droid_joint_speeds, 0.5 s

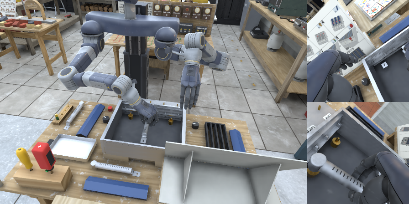R joints -2 77 -75 70 86 -64 -23, 448 180 116, 0 0 -100, 0 100 0, 19, tips 16 28 124, 24 63 125, 6 63 125, -10 43 56, -22 42 50. L joints 77 89 -54 109 81 -92 29, 443 331 283, 0 0 -100, -100 0 0, 96, tips 15 12 123, 21 -106 124, 4 -106 125, -13 -107 122, -28 -104 102. Torso joints 524. Base. Camera 1121 283 761, -79 -10 -61, -15 99 4

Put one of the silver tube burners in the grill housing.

[-0.01, -0.04, 0.02, -0.05, 0.03, 0.01, -0.08, 0.95, 0.000, 0.000, 0.000, 0.000, 0.000, 0.000, 0.000, 0.000, 0.000, 0.000, 0.000, 0.000, 0.000, 0.000, 0.000, 0.00, 0.00, 0.00, 0.00, 0.00, 0.00, 0.00, 0.00, 0.000, 0.000, 0.000, 0.000, 0.000, 0.000, 0.000, 0.000, 0.000, 0.000, 0.000, 0.000, 0.000, 0.000, 0.000, 0.000, 0.000, 0.000, 0.000]
